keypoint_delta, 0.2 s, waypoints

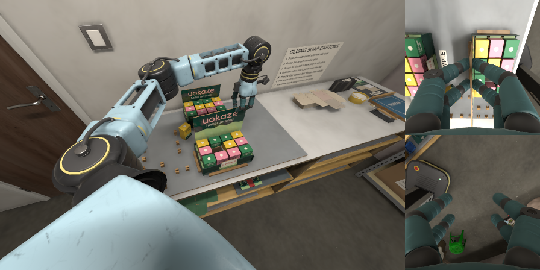R 523 377 -88, 0 100 0, 96 0 -29, 58, tips 19 -37 131, 19 37 131, -19 38 131, -19 -37 131. L 163 374 462, 0 100 0, 29 0 -96, 0, tips 19 4 130, 19 -8 131, -19 -8 131, -19 5 130. Base. Head 43 50. Camera 614, 0 77 64, 100 0 0

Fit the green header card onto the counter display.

R499500500497499502505499499t500499500i500501499m500500500r500499500 L513507502485499497485499497t500481489i500529481m500529481r500474482 B500500500 E500500
